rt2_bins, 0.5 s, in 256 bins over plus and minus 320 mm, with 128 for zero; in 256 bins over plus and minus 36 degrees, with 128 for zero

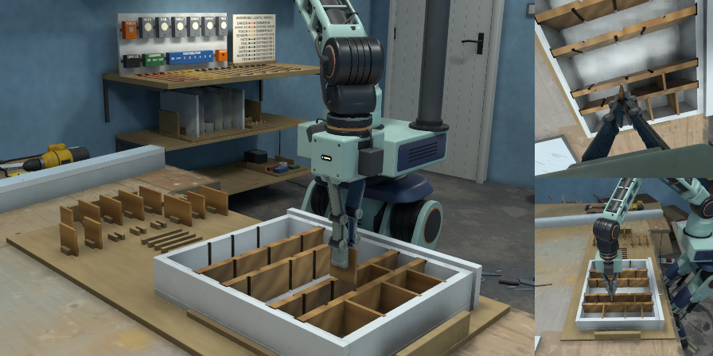R 487 334 913, 0 0 -100, -100 1 0, 5. Base. Camera 1201 867 1268, -69 -67 -26, -70 72 1

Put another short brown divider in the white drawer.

0 128 128 124 128 128 128 255 128 128 128
